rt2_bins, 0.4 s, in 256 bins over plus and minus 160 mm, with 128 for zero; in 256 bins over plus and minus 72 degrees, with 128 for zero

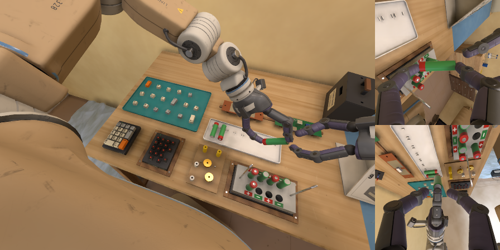R 382 -70 192, 0 64 -77, -100 1 0, 30, tips 0 -23 146, 0 24 147. L 382 -24 155, 0 -77 -64, 0 -64 77, 59, tips 0 38 146, 0 -38 146. Base. Head 35 56. Camera 84 40 522, 46 32 -83, 57 -82 0

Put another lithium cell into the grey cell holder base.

0 128 141 113 128 128 128 230 128 134 128 128 124 128 128 128 128 128 128 128 165 128 128 128 128 128 128 128 128 128 128 128
